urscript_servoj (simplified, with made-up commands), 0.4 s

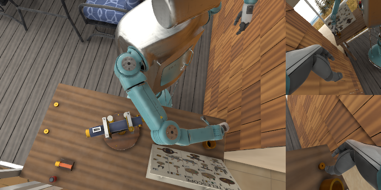R joints 76 14 -107 68 89 -28 -13, 507 15 83, 0 0 -100, 41 91 0, 25, tips 15 19 124, 15 75 125, 6 44 74. L joints 67 140 -85 129 138 -50 -73, 171 460 305, 0 0 -100, -77 64 0, 33, tips 15 -14 124, 15 -80 125, 6 -44 74. Torso joints 401. Base. Camera 330 -434 1122, -24 25 -94, 67 75 2
right: servoj([1.3276, 0.2412, -1.8682, 1.1943, 1.5518, -0.4852, -0.2186])
right: rq_move(188)
right: set_thumb([0.015, 0.019, 0.124])
right: set_index([0.015, 0.075, 0.125])
right: set_middle([0.006, 0.044, 0.074])
left: servoj([1.1626, 2.4515, -1.4766, 2.2478, 2.4014, -0.8693, -1.2733])
left: rq_move(167)
left: set_thumb([0.015, -0.014, 0.124])
left: set_index([0.015, -0.080, 0.125])
left: set_middle([0.006, -0.044, 0.074])
set_torso([0.401])
set_base([0.000, 0.000, 0.0000])

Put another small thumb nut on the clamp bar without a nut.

right: servoj([1.2625, 0.2201, -1.8441, 1.1107, 1.5854, -0.4713, -0.3174])
left: rq_move(166)
left: set_index([0.016, -0.080, 0.125])
